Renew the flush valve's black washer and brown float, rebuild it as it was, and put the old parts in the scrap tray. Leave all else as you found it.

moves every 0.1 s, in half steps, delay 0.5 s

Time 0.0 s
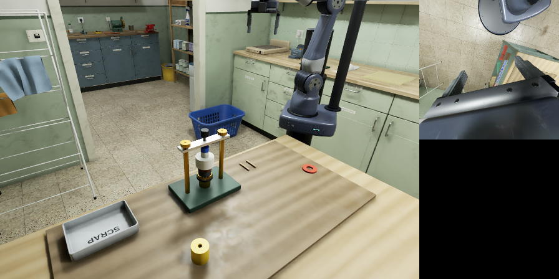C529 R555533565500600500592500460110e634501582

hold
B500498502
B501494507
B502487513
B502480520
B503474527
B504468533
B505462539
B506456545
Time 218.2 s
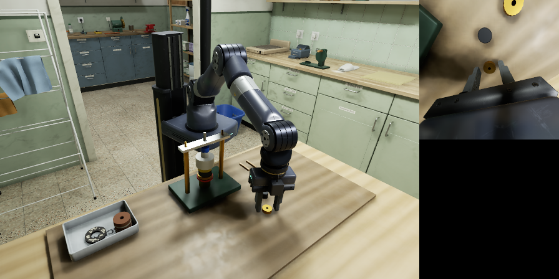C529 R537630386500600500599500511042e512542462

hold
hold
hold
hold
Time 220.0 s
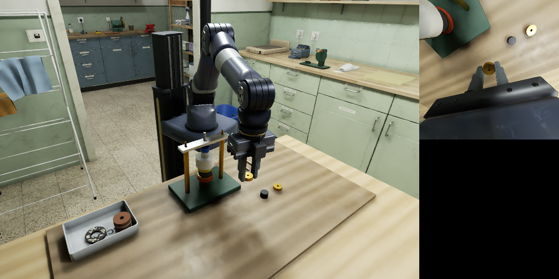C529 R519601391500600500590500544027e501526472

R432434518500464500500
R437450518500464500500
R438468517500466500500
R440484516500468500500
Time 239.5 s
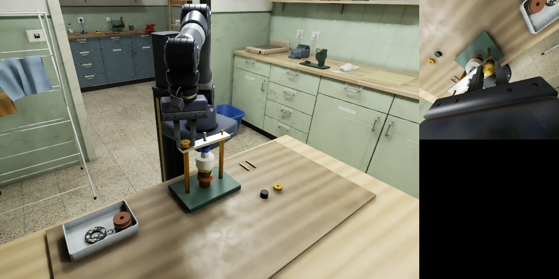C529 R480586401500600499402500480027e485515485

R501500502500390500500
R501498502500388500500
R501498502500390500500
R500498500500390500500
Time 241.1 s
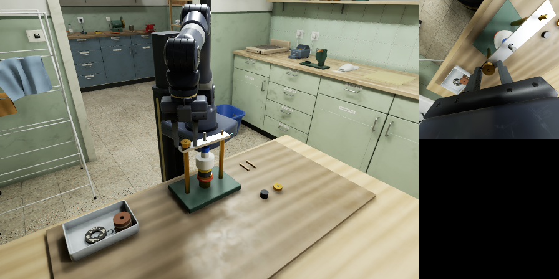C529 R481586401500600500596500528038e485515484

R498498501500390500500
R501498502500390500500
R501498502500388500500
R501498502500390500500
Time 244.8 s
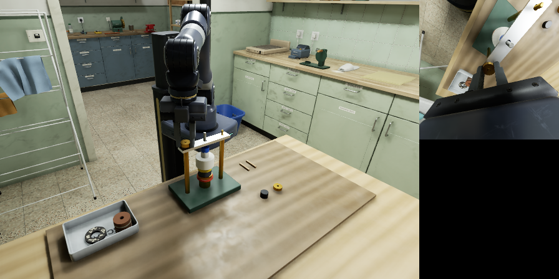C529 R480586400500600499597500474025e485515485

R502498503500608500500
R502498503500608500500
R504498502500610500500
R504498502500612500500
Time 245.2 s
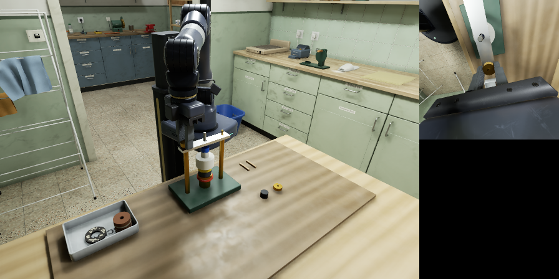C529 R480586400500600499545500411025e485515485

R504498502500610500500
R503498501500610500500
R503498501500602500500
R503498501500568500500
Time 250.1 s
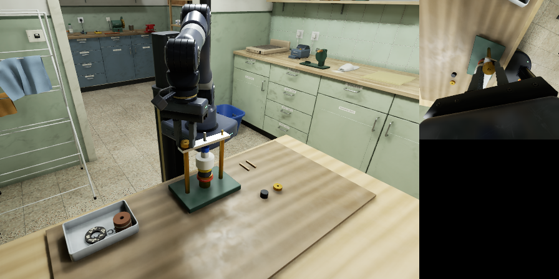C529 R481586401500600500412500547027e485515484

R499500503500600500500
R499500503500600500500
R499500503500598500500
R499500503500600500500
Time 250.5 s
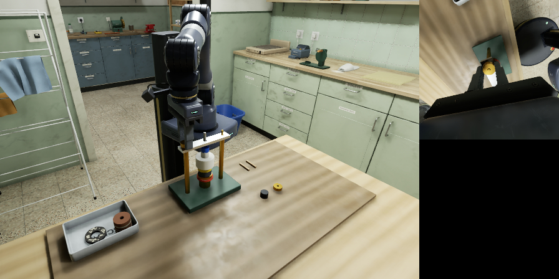C529 R481586401500600500468500595027e485515485

R499500503500602500500
R500500504500598500500
R500500504498600501500
R500500504498600501500
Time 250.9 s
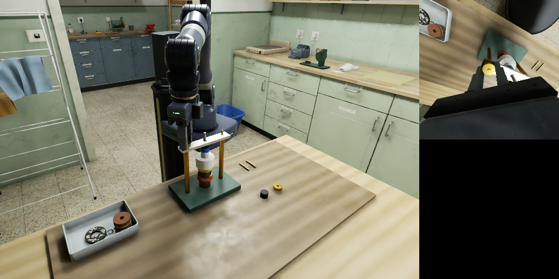C529 R481586400500600500541500591027e485516484

R500500504500600500500
R500500504500600500500
R500500504500600500500
R502500503500600500500
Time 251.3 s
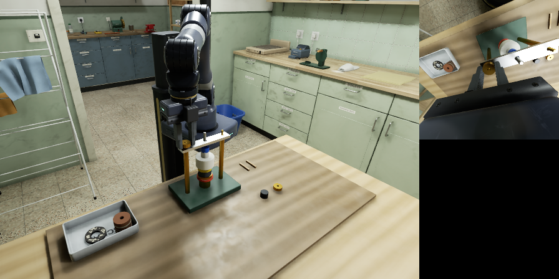C529 R481586400500600500593500538027e485515484

R502500503500598500500
R502500503500590500500
R502500503500582500500
R502500503500568500500
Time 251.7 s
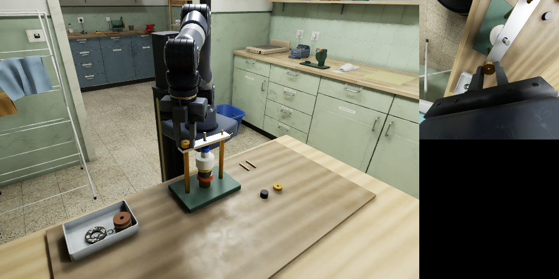C529 R480586400500600499593500464027e485515485

R502500503500552500500
R502500503500530500500
hold
R502500503500502500500
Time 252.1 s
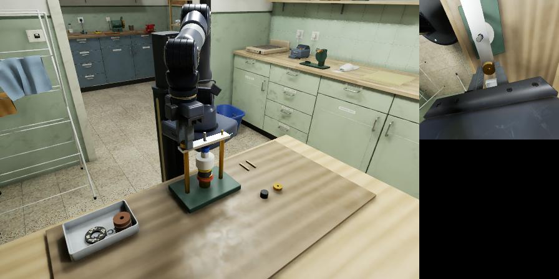C529 R480586400500600499547500412027e485515485

hold
R502500503500504500500
R502500503500526500500
R502500503500546500500
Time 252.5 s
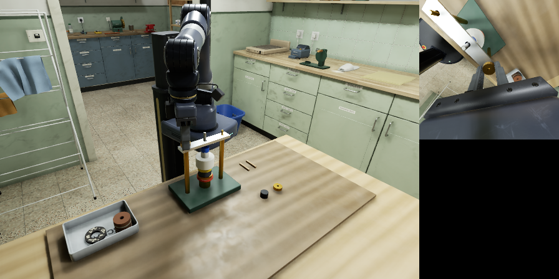C529 R480587401500600500517500402027e485515485

R504500502500536500500
hold
hold
hold
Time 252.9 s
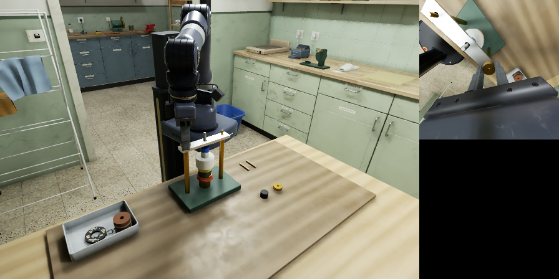C529 R480587401500600500513500401027e485515485

R499500503502528499500
R499500503502550499500
R499500503500536500500
hold
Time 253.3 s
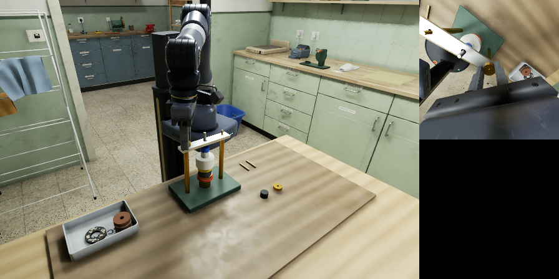C529 R481587401500600500493499400026e485515485

R499500503500504500500
hold
R499500503500502500517
hold
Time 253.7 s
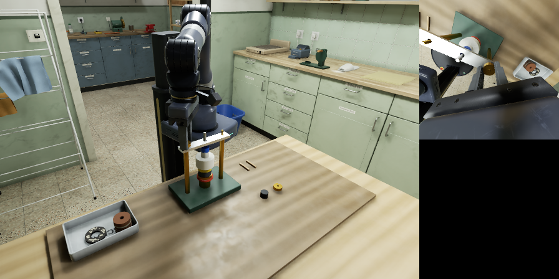C529 R481587401500600500472500404025e485515484

hold
hold
hold
hold
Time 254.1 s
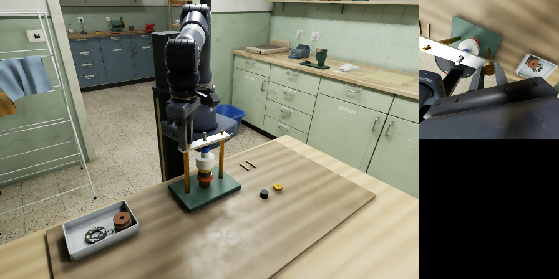C529 R481587401500600500470500405025e485515484

R501482502
R501464502
R504450502500498500500
R511448503500494500500
R526462506500484500500
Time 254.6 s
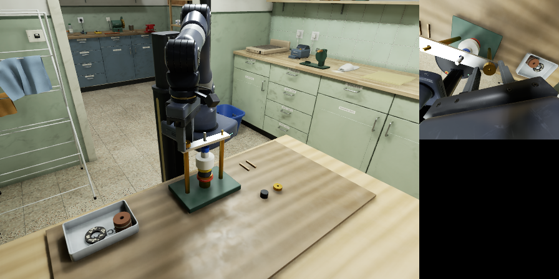C529 R481587401500600500469500405042e485515484

R541478507500476500500
R552492509500470500500
R556500509500468500500
R559508510500466500500
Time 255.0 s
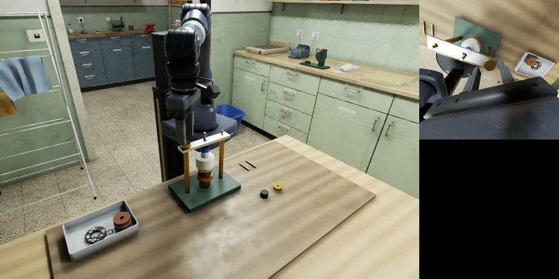C529 R481579401500600500470500405042e486515486

R559516510500464500500
R559524510500464500500
R559532510499466498500
R559536510499466498500
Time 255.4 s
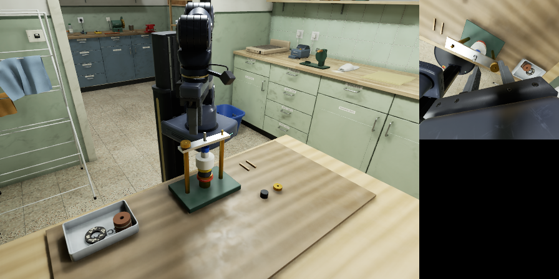C529 R491575402500600500489500401042e489514487

R559538510500464500500
R559542510500464500500
R561546509500466500500
R559546510502466499500
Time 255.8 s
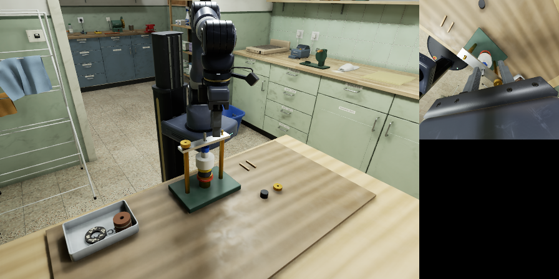C529 R504579404499600500515500401042e494513488

R559548510502464499500
R559550510499464498500
R559548510499466498500
R559550510500466500500
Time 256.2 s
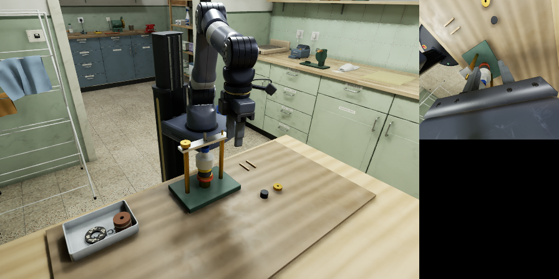C529 R517588406500600500541500409042e499515487

R559550510500466500500
R558550508500466500500
R558550508499464498500
R551548508499468498500
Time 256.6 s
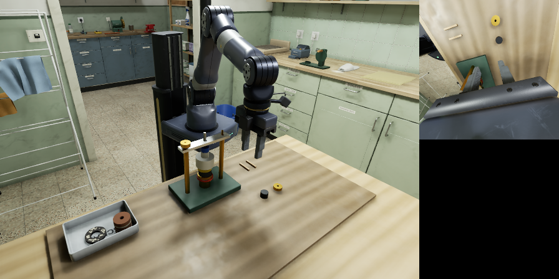C529 R530599408500600500564500423042e505517485

R542544508500476500500
R526540506500486500500
R511532503500494500500
R501516502499498498500
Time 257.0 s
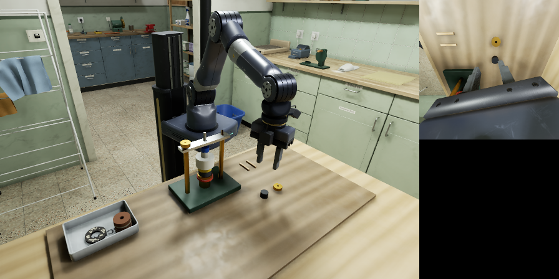C529 R543610409500600500582500442042e512522481

R498504501
hold
R498500501500500500500
hold
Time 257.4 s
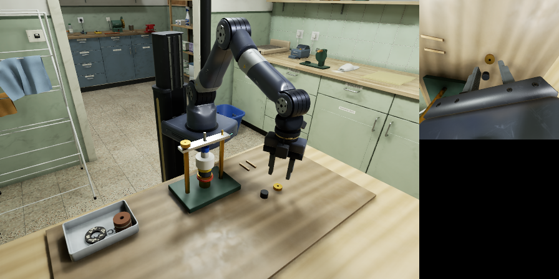C529 R551620410500600500590500456042e517526479

hold
hold
hold
R498498501
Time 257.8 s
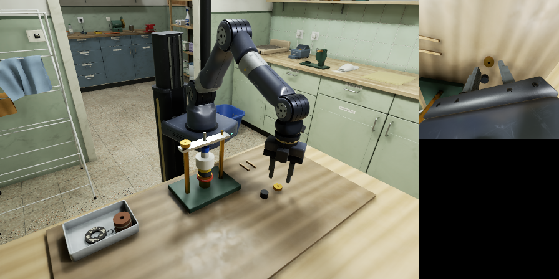C529 R551622410500600500590500456042e516526478

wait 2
R497508499
R496520500
R497532502
R498536501
R500528500
R498520501
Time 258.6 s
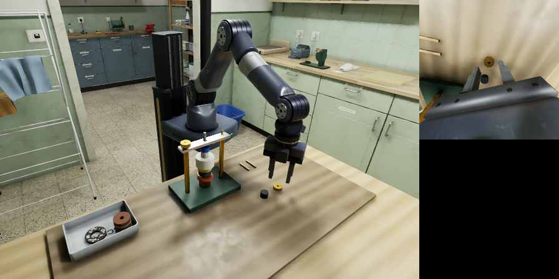C529 R551622410500600500590500456042e517526478

hold
hold
R498498501500500500475
hold
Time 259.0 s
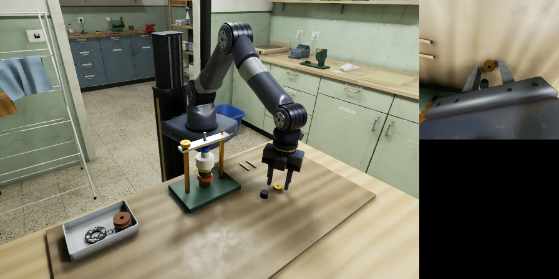C529 R551630410500600500590500456042e518528476

hold
hold
hold
hold
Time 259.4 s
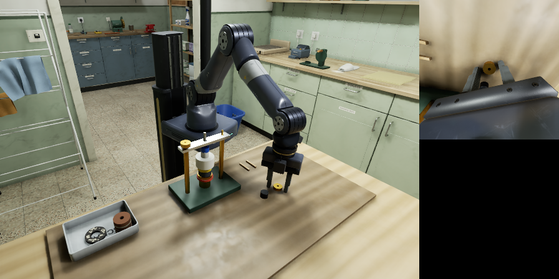C529 R551631410500600500590500456042e518529475

hold
hold
R498482501500498500500
R495462503500494500500
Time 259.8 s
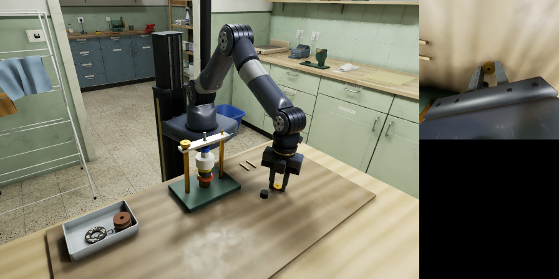C529 R551631410500600500590500456027e518529475

R481442504500484500500
R469432506500474500500
R463428508500468500500
R459428510500464500500
R459428510500462500500
R458428508500464500500
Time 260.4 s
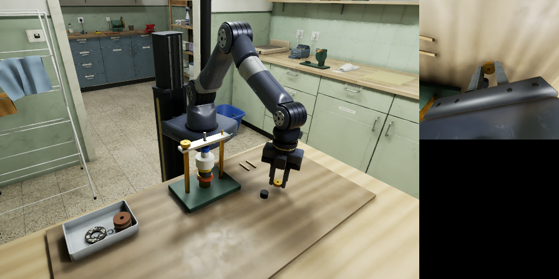C529 R549624410500600500593500462027e516526478

R460430507500464500500
R460430507500464500500
R461432509501464502500
R461432509501464502500
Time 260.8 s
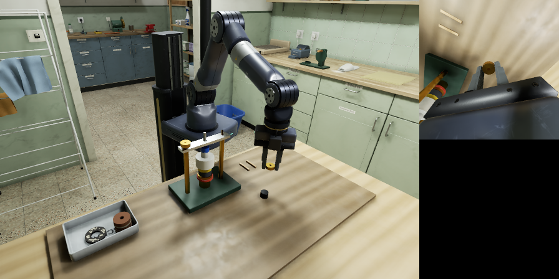C529 R541608412500600499599500488027e509518485

R460434507500464500500
R460438507500464500500
R461444509500464500500
R461446509500464500500
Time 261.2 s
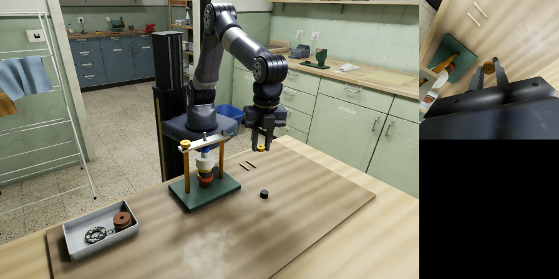C529 R532593414500600500599500515027e504513491

R460454507501464502500
R460462507501464502500
R463472508500466500500
R463482508500468500500
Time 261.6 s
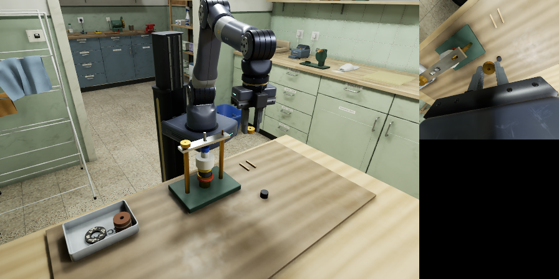C529 R524580415500600499591500542027e499510496

R463492508500468500500
R465498507500466500500
R471504505500472500500
R480510505501480502500
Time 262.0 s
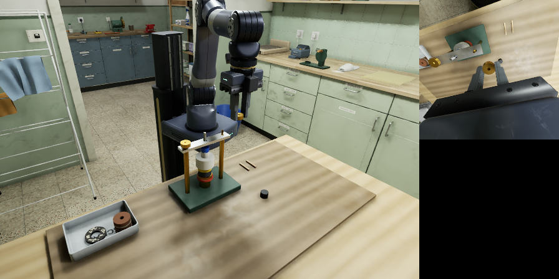C529 R515571417500600500577500564027e496508499

R488506503500490500500
hold
R498500501500500500500
hold
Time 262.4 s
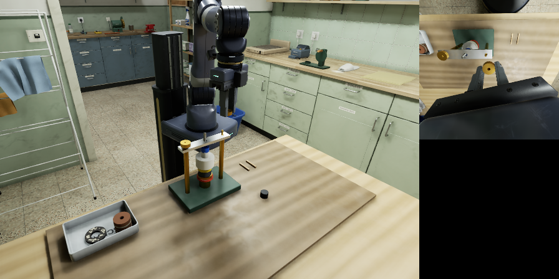C529 R508571418500600500559500581027e493507501

hold
hold
R501514502
R501530502
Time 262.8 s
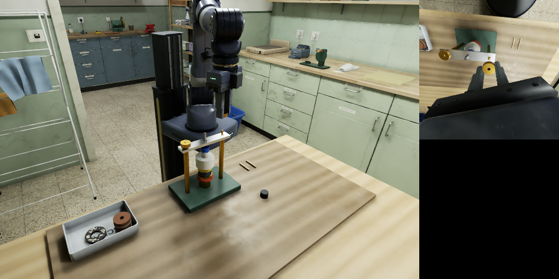C529 R506572418500600500555500583027e493507502

R498542501
R498544501
R500534500
R500522500
R499518503
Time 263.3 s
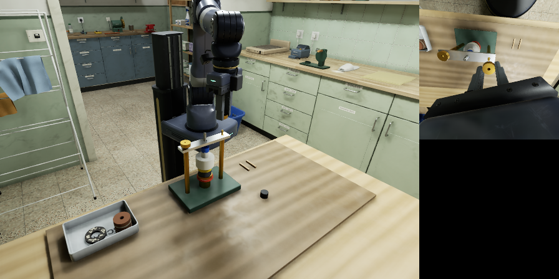C529 R506575418500600500556500583027e493507501

R499514503
R499508503
hold
hold
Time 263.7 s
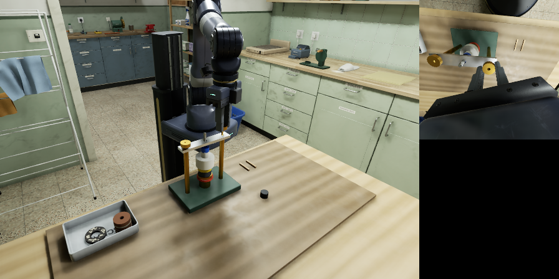C529 R506583418500600500556500583027e493507500

R499498503500544500500
R498500501500590500500
R498500501500608500500
R498498501500608500500
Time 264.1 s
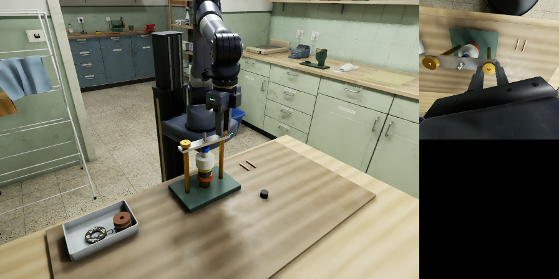C529 R506585418500600500556500583027e493508500

R498500501500610500500
R498500501500612500500
R500500500500610500500
R500500500500610500500
